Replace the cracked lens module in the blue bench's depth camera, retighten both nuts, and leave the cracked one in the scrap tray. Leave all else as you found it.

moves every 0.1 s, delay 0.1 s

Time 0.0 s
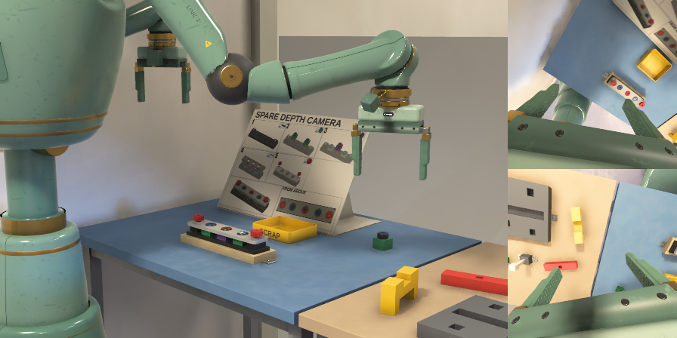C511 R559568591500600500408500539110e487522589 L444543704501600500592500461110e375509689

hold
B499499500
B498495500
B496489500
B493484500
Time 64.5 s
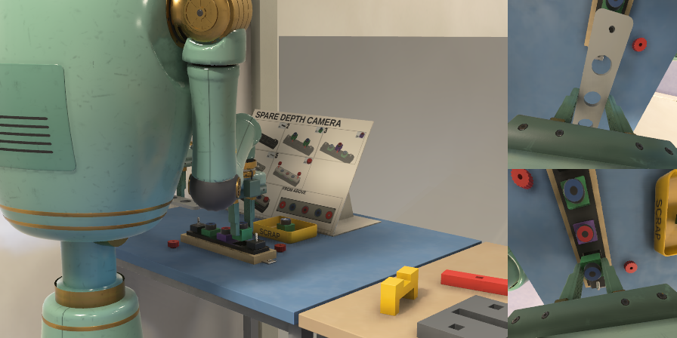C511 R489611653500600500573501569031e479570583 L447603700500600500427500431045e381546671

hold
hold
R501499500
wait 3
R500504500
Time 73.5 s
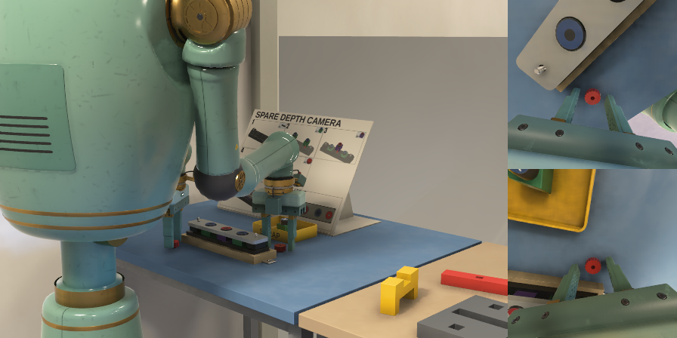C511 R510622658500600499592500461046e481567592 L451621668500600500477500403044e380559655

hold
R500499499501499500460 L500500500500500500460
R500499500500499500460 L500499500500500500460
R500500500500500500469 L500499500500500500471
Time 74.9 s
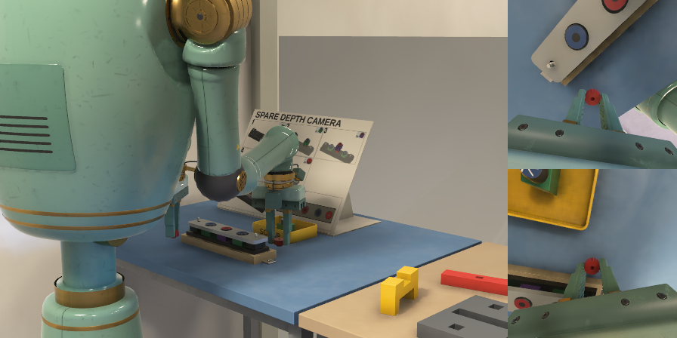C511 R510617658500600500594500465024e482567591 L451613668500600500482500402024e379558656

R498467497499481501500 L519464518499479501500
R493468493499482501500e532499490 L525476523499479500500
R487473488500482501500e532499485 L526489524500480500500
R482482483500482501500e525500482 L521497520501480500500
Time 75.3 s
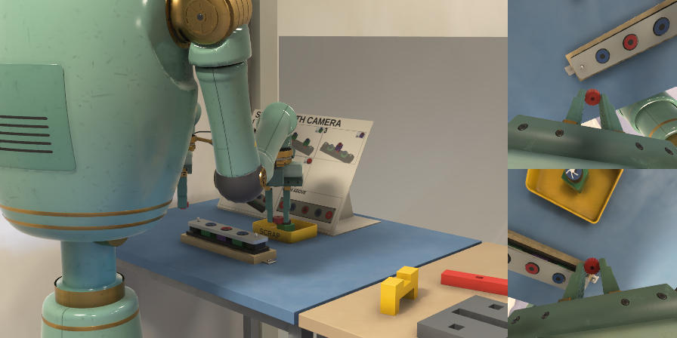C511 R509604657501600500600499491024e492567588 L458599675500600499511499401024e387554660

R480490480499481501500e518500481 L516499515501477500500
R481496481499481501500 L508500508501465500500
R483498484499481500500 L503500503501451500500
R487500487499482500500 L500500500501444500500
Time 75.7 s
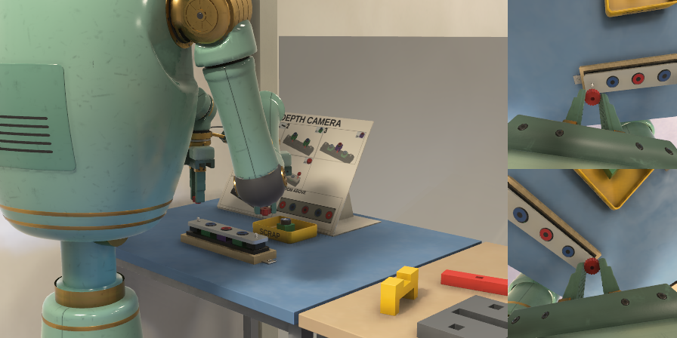C511 R501599649500600501598500518024e500567581 L465598681499600499546500411024e396550661

R491500490499483500500 L500500500501446500500
R495500495500489501500 L500500499501465500500
hold
hold
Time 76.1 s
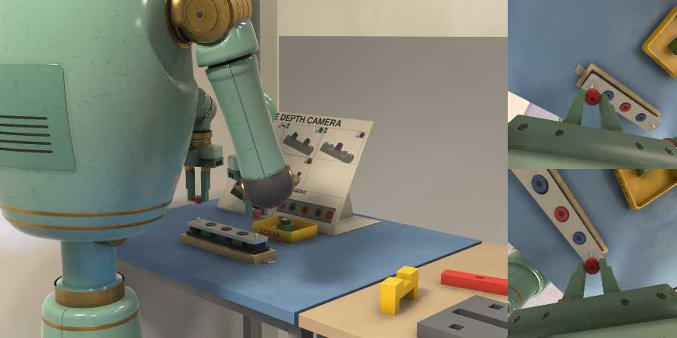C511 R497599645501600500592500539024e503567577 L465598681500600500591500459024e397553657

hold
hold
R500505498 L499504500
R499511496 L498510500
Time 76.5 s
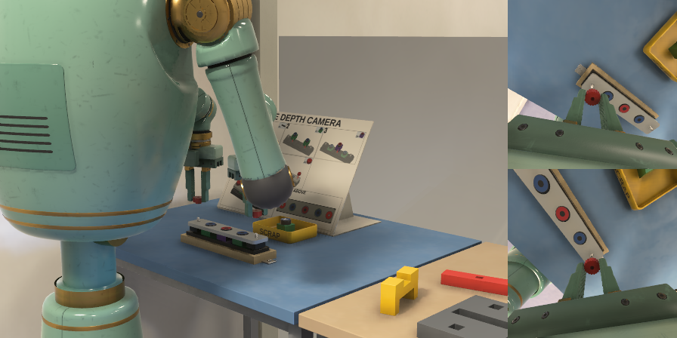C511 R497599645500600500592500540024e503567577 L465599681500600500593500463024e397553657

R499515497 L498514500
R499515499500500499500 L499514499
R500513499 L500512499500500500500
R500510499 L500510499
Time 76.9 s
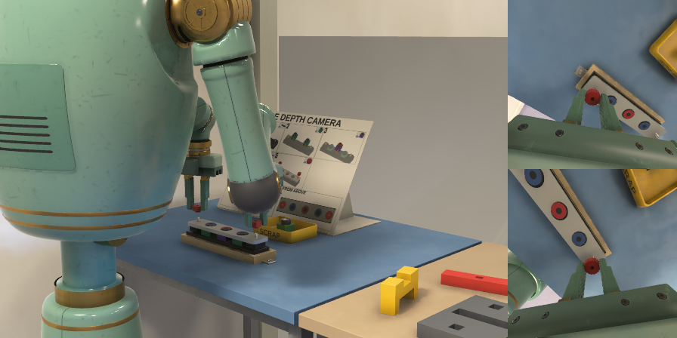C511 R497605644500600500592500540024e497569575 L464604681500600500593500463024e396553656

R500507499 L500508500
R499506500 L500506500
R499505500 L500505500
R500507500 L500505500
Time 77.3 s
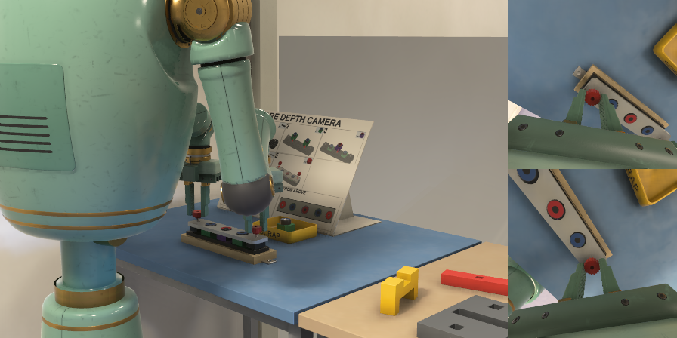C511 R497608644501600500592499539024e494570574 L465607681500600500593500463024e396554656

L500503500
R500507500
hold
hold
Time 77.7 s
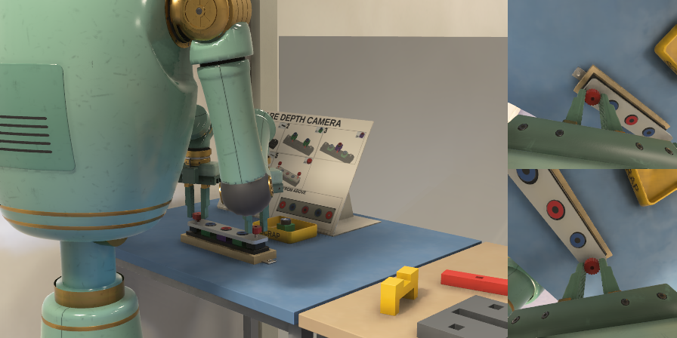C511 R497608644500600501592499539024e493570574 L465608681500600500593500463024e396554656

R500502500
R500498500
R500496500
hold
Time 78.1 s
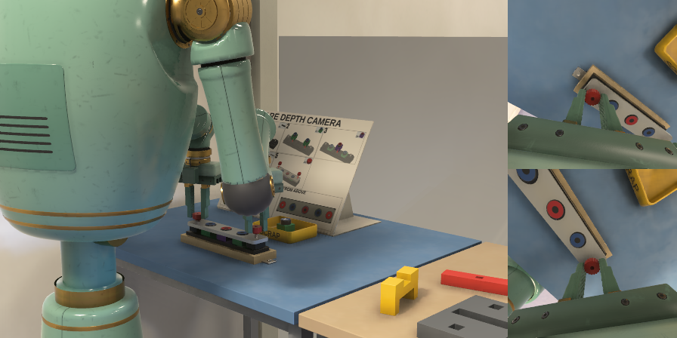C511 R497607644500600500592500539024e494570574 L465608681500600500593500463024e396554656

R500499500
R500501501
R499503500
R499505500
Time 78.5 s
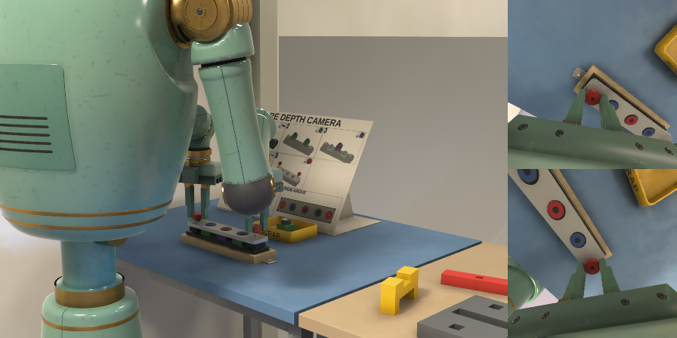C511 R497607644500600500592500539024e494569574 L465608681500600500593500463024e396554656

R500506500
R500506500
R500505499
hold
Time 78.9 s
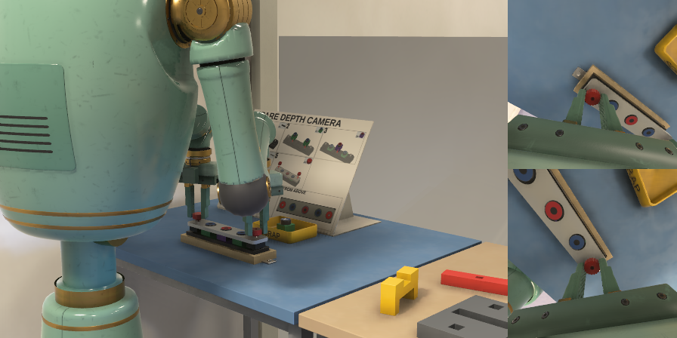C511 R497609645500600500592500539024e492570574 L465608681500600500593500463024e396554656

hold
hold
R500501499e516498498
Re532494498
Re539491499
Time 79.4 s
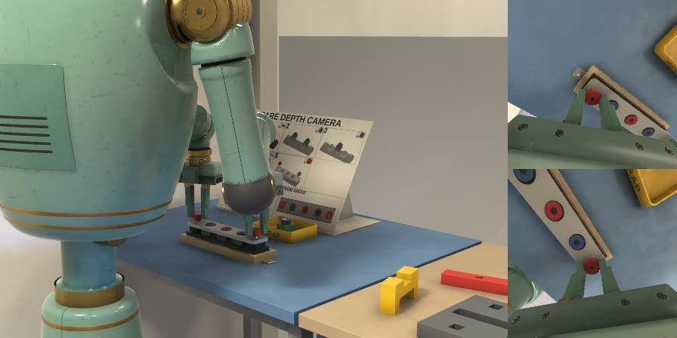C511 R497609645500600500592500539024e495569574 L465608681500600500593500463024e396554656

Re538488501
R500501500e537486503
Re531487504
hold
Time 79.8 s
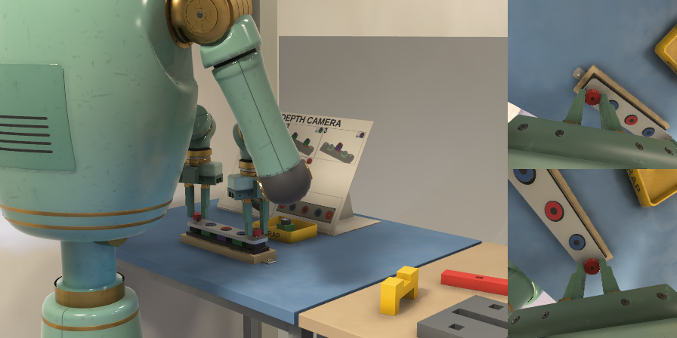C511 R497609645500600500592500539024e510565574 L465608681500600500593500463024e397554656

hold
R500501499500503500500 L500501500500504500500
R500500500500518500500e480509497 L500500501500523500500
R499500501500536500500e464515497 L500500501500543500500
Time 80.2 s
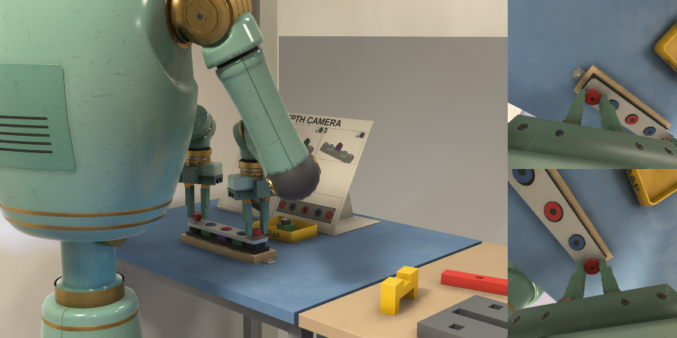C511 R497609645500600500592500538024e514563575 L465608681500600500592500461024e396554656

R499501501500545500500 L500500501500554500500
R499500501500547499500 L500500500500557500500
R499501501501548499500 L500500500499557499500
R499501500501548500500 L500500500499557499500
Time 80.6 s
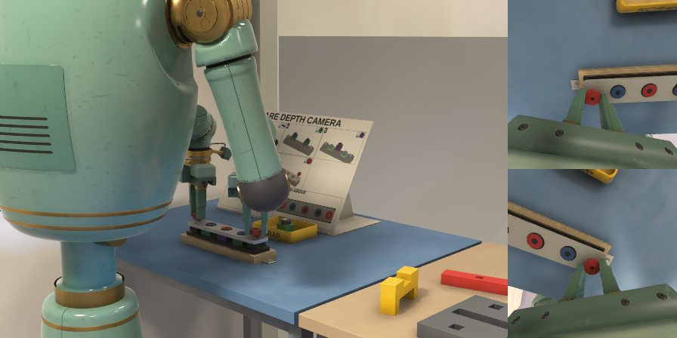C511 R497609645500600499597500474024e501568574 L465608681500600500536500407024e395551660

R499501500501547500500 L500500500499557500500
R499501500500547500500 L500500500499557500500
R499501500500548500500e469502505 L500500499499557499500
R499501499500548499500 L499500499499557500500
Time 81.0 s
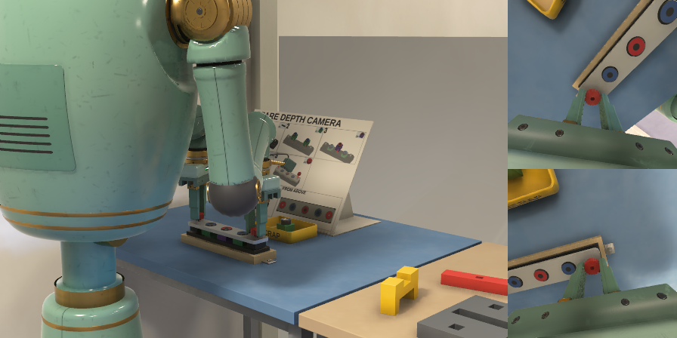C511 R497609645500600500559500419024e488570575 L465609681500600501457500410024e395549663

R499501499500548499500e472499505 L500500499499557500500
R499501499500547500500e484499503 L500500500499557500500
R500501499500547500500e495500501 L500500500499557500500
R500501499500548500500e498500500 L499500500499557500500
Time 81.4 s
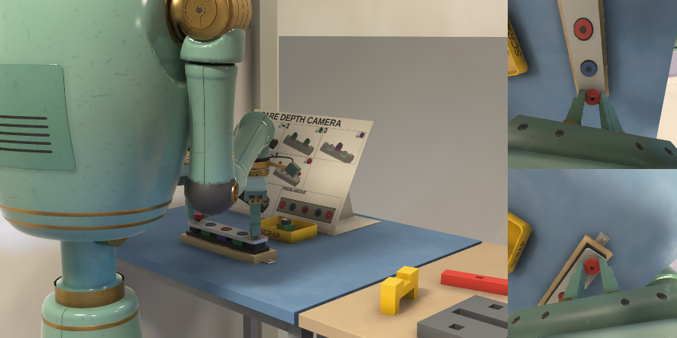C511 R496609645500600500503500400024e478570577 L465609681500600500408500461024e394547666

R500501499500548499500e499500499 L499500500499557500500
R500501499500547499500e501500499 L499500500499557500500
R500501499501547500500e500501499 L499500500500557500500
R500501498501544500511e502501498 L499500500500554499510
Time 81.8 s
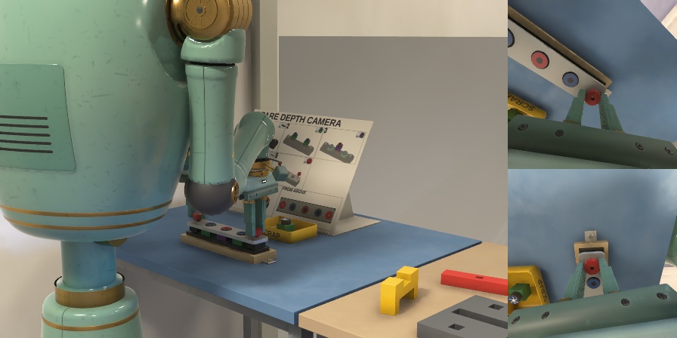C511 R497609646500600500434500425024e478570578 L465609681500600500413500550024e394545668

R500501498500529500500 L499500500500535499500
L499500500
R500500500500502500500 L500499500500502500500
hold
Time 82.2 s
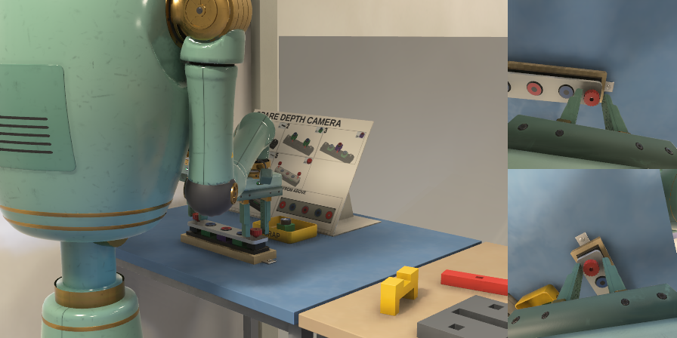C511 R496610645500600500412500452035e478571577 L465609681500600500441500580034e394544669

R500499500 L500500500
hold
hold
hold
R500500500500477500500e519500495 L500499500500478500500
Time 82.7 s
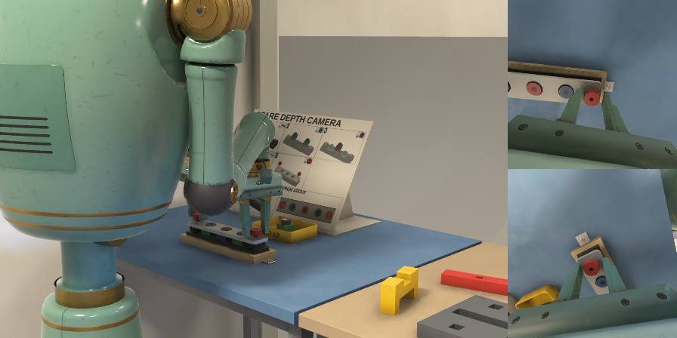C511 R497610645500600500412500452035e478570577 L465609681500600500441500580034e394544669

R500500500500454500500 L500499500500455500500
R501500500500443500500e541498493 L500500499501444501500
R501499500499442500500 L500500499501444501500
R500499500499442500500 L500500500500444500500
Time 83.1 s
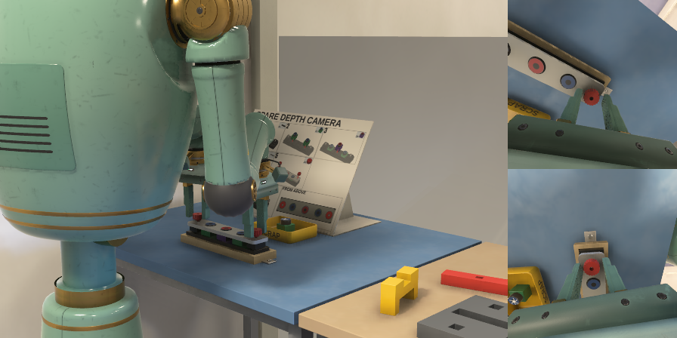C511 R496610645500600500448500415035e488570575 L465609681500600500409500541034e394545668

R500499500499442501500e535493499 L500499500500444500500
R500500500500442501500e528493499 L500500499500443501500
R501500500500442501500e515496499 L500500499501443501500
R500500499499442501500e503499499 L500500500501444501500
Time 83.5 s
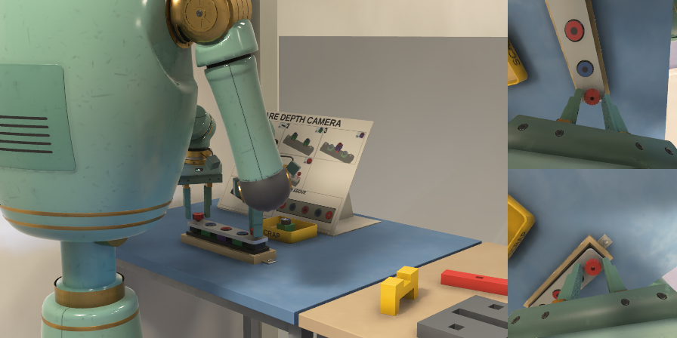C511 R497610645501600499519499402035e503568574 L465609681500600500404500472034e394547666

R499499500499442500500e501500500 L499500500500444500500
R499499500500442500500e499500500 L499500500500444500500
R500499500500442500500e500500499 L500499499501444500500
R500500500499442501500e500500500 L501499499501444501500
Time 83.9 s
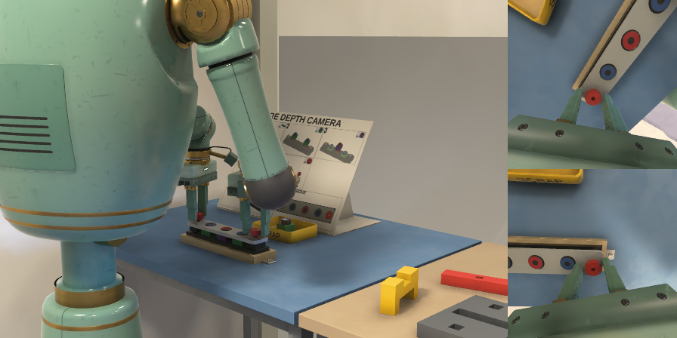C511 R496610645500600500585499448035e504567574 L464609681500600500454500411034e394549664

R500500500499442500500e500500500 L500500499500444501500
R500500500499443500500e500500500 L500500500500443500500
R500499500500442500500e499501499 L500500500501443500500
R500499500500442501500e500500500 L500499499501444500500
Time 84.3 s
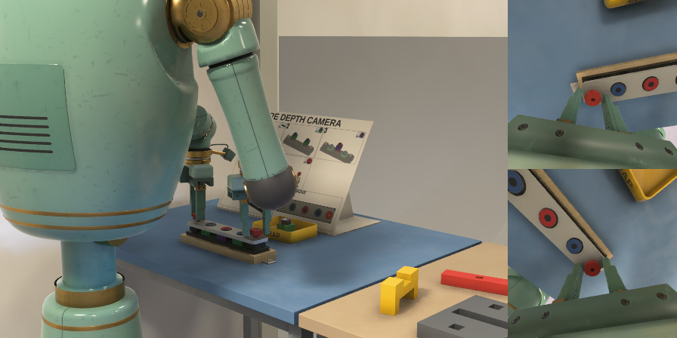C511 R497610645500600500592500538035e504567574 L465609681500600500543500410034e395551660

R500500499499442500500e500500500 L500500499500444501500
R500500499499442500500e500500500 L500500500500444500500
R499500500499442500500e500500500 L500500499500444500500
R499499500499442500500e506498501 L500499500501444500500
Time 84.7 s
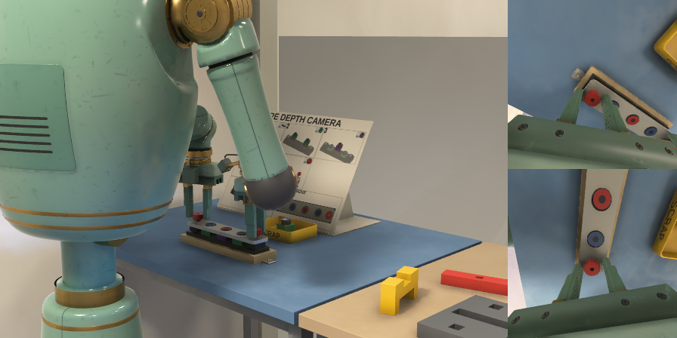C511 R497610645500600500534500594035e504567574 L465609681500600500595500469034e397554656

R500499500500446500500 L500499500501448501500
R501499500500466500500 L500500499500466501500
R500500500500487500500
R499500500
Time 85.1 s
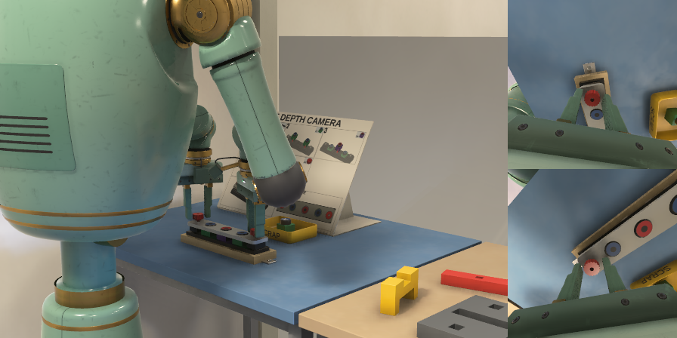C511 R497610645500600500464500593035e508566574 L465609681500600500593500536034e399556651

R499500500500500501465 L499500500501500500465
hold
hold
hold
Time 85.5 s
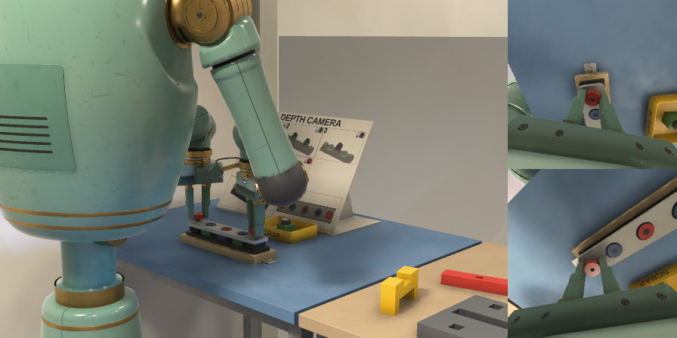C511 R497610645500600500462500593025e509566574 L465609681500600500592500538024e399556651

hold
hold
R500499500500523500500 L500500500499523499500
R499499500500547500500 L500500500499547499500
R499500500500558499500 L499500500500557499500
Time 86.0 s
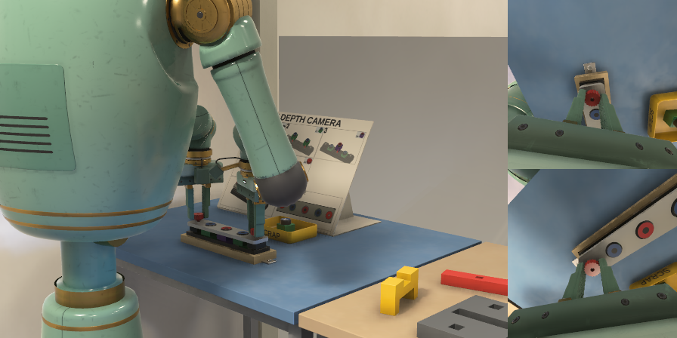C511 R497610645500600500465500594025e507566574 L465609681500600500593500536024e398556651

R499500500501558499500 L499500500499557499500e493493516
R500500499501558500500 L500500500499558500500
R500500499501558500500 L499500500499558500500
R500500499500558499500 L499500500499557500500
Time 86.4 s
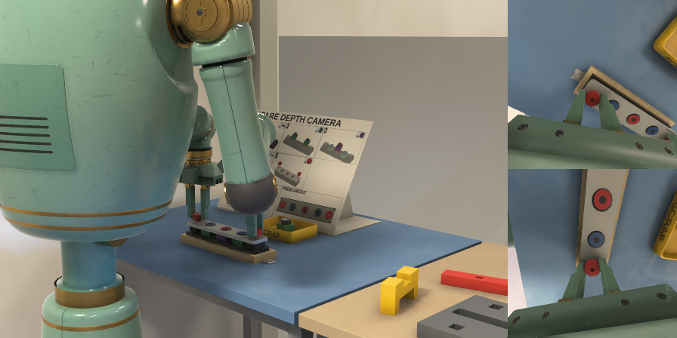C511 R496610645500600500553500585025e494570575 L465609681500600500585500448024e396553657

R499500499500558499500 L499500500499557499500
R499500499500558499500e470500505 L499500500499558499500
R499500498500558499500e485499502 L499500500499558500500
R499500498500558499500e495500500 L499500500499557500500
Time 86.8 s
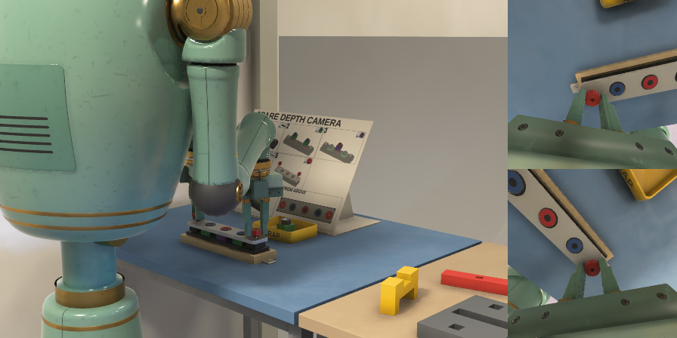C511 R497610645500600500598500518025e479570577 L465609681500600500519500402024e395550661

R499500498500558499500e499500499 L499500501499557500500
R499500498500558499500e502500499 L499500501499558500500
R499500498500558499500e502500499 L499500501499558500500
R498500498500558500500e501500500 L499500501500558500500
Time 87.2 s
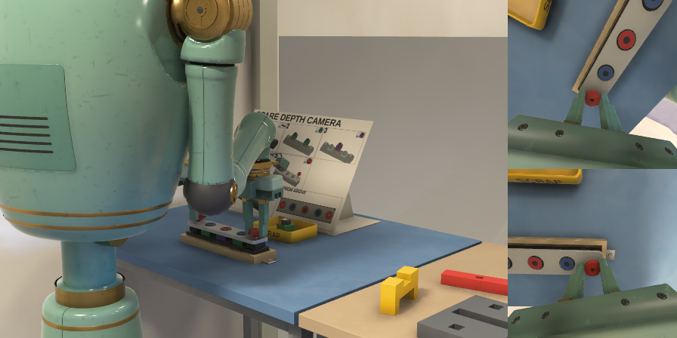C511 R497610645500600501579500439025e477570577 L465609681500600500440500420024e394548665

R498500499500558500500e501500500 L499499501500557500500
R498500499500558500500e502500500 L499499501499557500500
R498500499500557500500e501500500 L499500500499558500500
R498500499500557500500e501500499 L499500500500558499500
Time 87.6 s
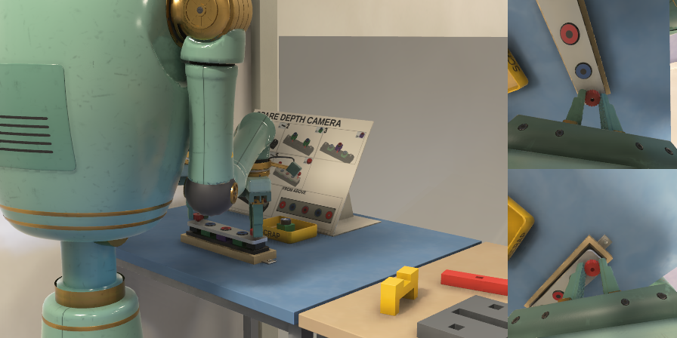C511 R497610645500600500518500402025e478570577 L465609681500600500402500479024e394546667

R498500499501558500500e502500499 L499499500500558499500
R498500499501558500500e501500499 L499500501499558500500
R498500499500554500511e499500500 L500500501499554500511
R499500500500535500500 L500500501500534500500
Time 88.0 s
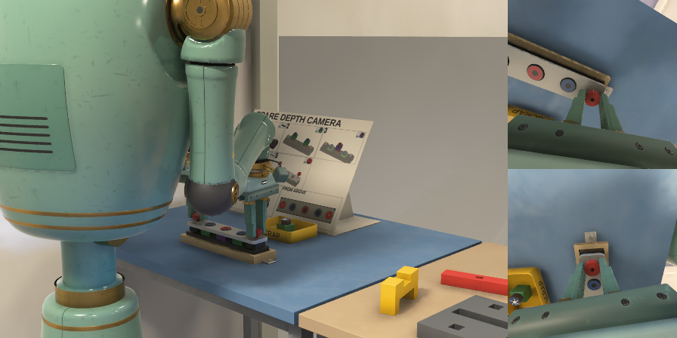C511 R497610645500600500431500428025e478570577 L465609681500600500426500567024e394544669

R499500500 L500499500500513499500
hold
hold
hold
